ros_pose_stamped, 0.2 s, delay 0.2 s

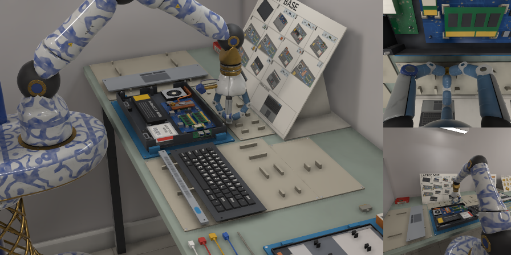R 569 -103 -1, 0 0 -100, 51 86 0, 9, tips 0 -13 132, 11 6 133, -11 6 133. Base. Camera -69 -1615 832, 29 84 -46, 94 -34 -3
pose: {position: {x: 0.5692, y: -0.1029, z: -0.0010}, orientation: {x: -0.264, y: -0.965, z: -0.002, w: 0.001}}
gripper: {position: 0.0090}
thumb: {thumb_x: 0.0000, thumb_y: -0.0129, thumb_z: 0.1323}
index: {index_x: 0.0110, index_y: 0.0063, index_z: 0.1326}
middle: {middle_x: -0.0105, middle_y: 0.0057, middle_z: 0.1328}
base: {forward: 0.0000, left: 0.0000, turn_left: 0.000}

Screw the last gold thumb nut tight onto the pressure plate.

pose: {position: {x: 0.5545, y: -0.0810, z: 0.0420}, orientation: {x: -0.095, y: -0.995, z: -0.002, w: 0.000}}
gripper: {position: 0.0000}
thumb: {thumb_x: 0.0000, thumb_y: -0.0099, thumb_z: 0.1303}
index: {index_x: 0.0071, index_y: 0.0043, index_z: 0.1299}
middle: {middle_x: -0.0058, middle_y: 0.0032, middle_z: 0.1297}
